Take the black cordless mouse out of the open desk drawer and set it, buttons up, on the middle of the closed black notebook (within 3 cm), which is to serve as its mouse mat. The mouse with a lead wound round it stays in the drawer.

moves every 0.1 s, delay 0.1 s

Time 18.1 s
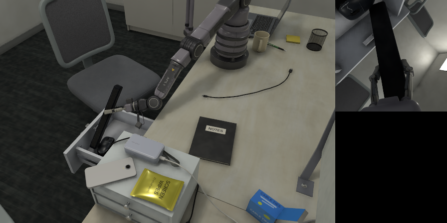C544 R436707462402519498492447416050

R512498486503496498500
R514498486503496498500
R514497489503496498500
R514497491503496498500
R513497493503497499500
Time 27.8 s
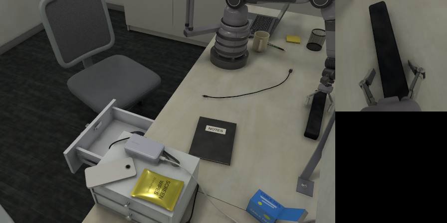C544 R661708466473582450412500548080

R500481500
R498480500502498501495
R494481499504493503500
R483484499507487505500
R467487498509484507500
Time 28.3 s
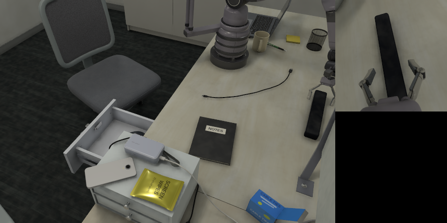C544 R660699466473583451411498545080

R455490498510483507500
R450492498510483507500
R448494498510483507500
R447496498509484507500
R447496498509485506500
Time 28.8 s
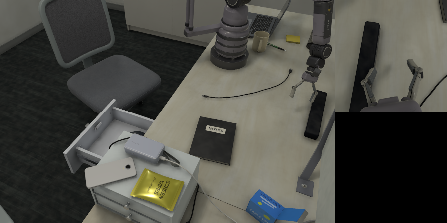C544 R636693465477588459403479510075

R447497497508486506500
R447497497508487506500
R448498498508487506500
R448498498507487506500
R447499497507487505500
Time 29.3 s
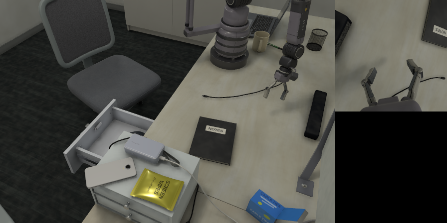C544 R606691464477592467407469479075

R447499497507487505500
R447499497507488506500
R448500497507488505500
R448500497507488505500
R447500497506488505500
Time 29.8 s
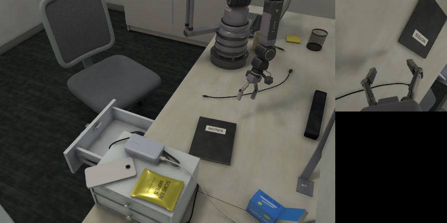C544 R576691463475593474419466453075

R447501497506488505500
R448502497506488505500
R448502497507488505500
R447502497507488505500
R447503497506488505500
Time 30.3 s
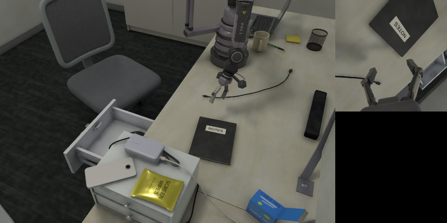C544 R547691462472594481435466432075

R447504497506488505500
R448504496506488505500
R448505496506489506500
R447506497506489506500
R447507497506488505500
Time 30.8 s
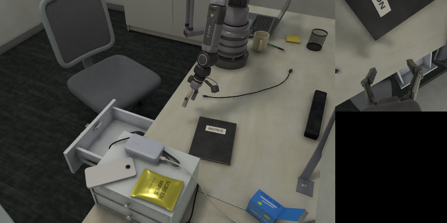C544 R520693461468593485452470418075

R448509497506488505500
R448511497506489505500
R448513496506489505500
R449516497506489505500
R451519497506489505500
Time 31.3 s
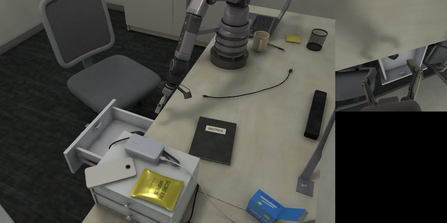C544 R488699459462592489475478406075

R453522497505490505500
R456527498505490504500
R462531498506490504500
R469534498505491505500
R478534498504491504500
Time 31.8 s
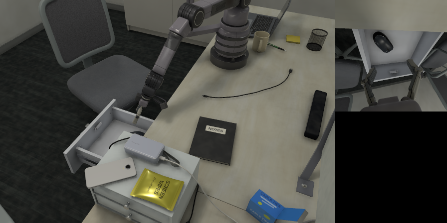C544 R463713458457590492494488401075

R485532499504493503500
R491529499503494503500
R496525499502495503500
R498516499501497502500
R499507499
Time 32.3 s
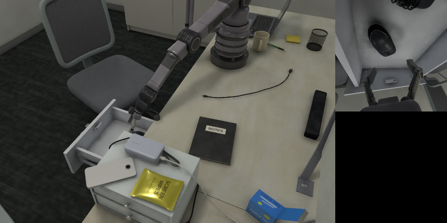C544 R456729458454588492507494400075

hold
R500500500
hold
hold
R502507501501498501500
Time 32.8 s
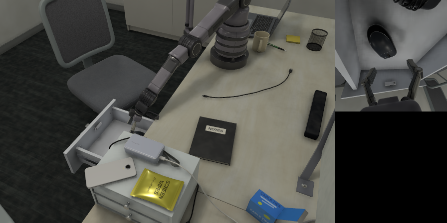C544 R455732458453588492509495400075

R503515503501496502500
R504519504500496502500
R505519504500497501500
R505517504499498500500
R505514502
